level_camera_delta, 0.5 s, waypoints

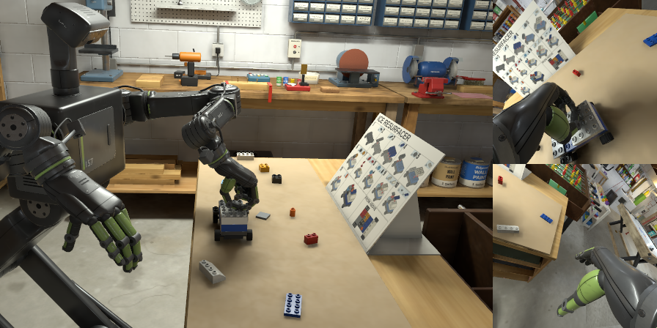R -213 375 622, 0 100 0, 97 0 -24, 96, tips 15 -12 123, 21 106 124, 4 106 125, -13 107 122, -28 104 102. L 7 480 1010, 0 100 0, -100 0 -7, 0, tips 17 -40 106, 19 -50 107, 7 -45 63, -10 -42 56, -22 -42 51. Base. Camera 563, 2 33 94, 100 -5 0

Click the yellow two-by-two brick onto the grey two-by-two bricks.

R500500500500500500500 L503482511500500500503t500510500i498487500m500501507r500501505l501503504 B500500500
